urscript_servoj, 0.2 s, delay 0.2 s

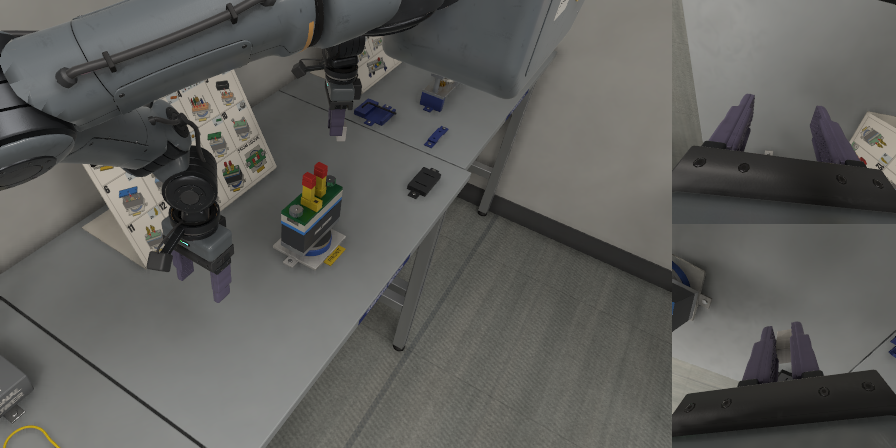R joints 67 44 -111 110 -59 -28 -69, 325 -207 155, 0 0 -100, 65 -76 0, 19. L joints 71 67 -123 124 -49 -32 48, 243 312 173, 0 0 -100, 100 0 0, 65. Torso joints 647. Base. Camera -190 706 858, 34 -64 -69, -84 -54 8
servoj([1.1612, 0.7645, -1.9343, 1.9251, -1.0343, -0.4903, -1.1975]) # right
rq_move(204) # right
servoj([1.2374, 1.1610, -2.1398, 2.1678, -0.8513, -0.5667, 0.8324]) # left
rq_move(79) # left
set_torso([0.647])
set_base([0.000, 0.000, 0.0000])

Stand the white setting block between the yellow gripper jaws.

servoj([1.1296, 0.4715, -1.8400, 1.9316, -1.2519, -0.5332, -0.4014]) # right
rq_move(227) # right
servoj([1.2406, 1.1639, -2.1388, 2.1717, -0.8553, -0.5657, 0.8342]) # left
set_torso([0.646])
